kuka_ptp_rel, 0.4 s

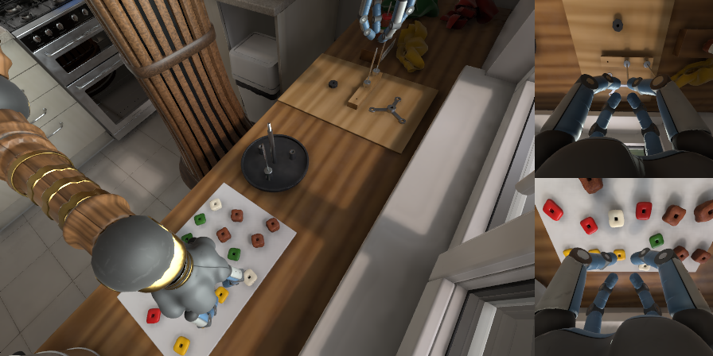R joints 49 46 -71 73 43 -91 -41, 735 -384 95, 0 0 -100, 56 83 0, 41, tips 0 -30 179, 30 0 179, 0 30 179, -30 0 179. L joints 73 75 -106 116 70 -82 13, 558 376 225, 0 -1 -100, -84 54 0, 24, tips 0 22 179, 22 0 178, 0 -21 179, -22 0 178. Torso joints 527. Camera 904 -294 637, -44 26 -86, 66 74 -11

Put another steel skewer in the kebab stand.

R: PTP_REL {A1 0.03, A2 -0.02, A3 -0.02, A4 0.05, A5 -0.02, A6 -0.01, A7 0.02}
L: PTP_REL {A1 0.65, A2 -0.75, A3 -1.92, A4 -1.74, A5 -1.42, A6 1.80, A7 -2.38}
L: GRIP(23.7)
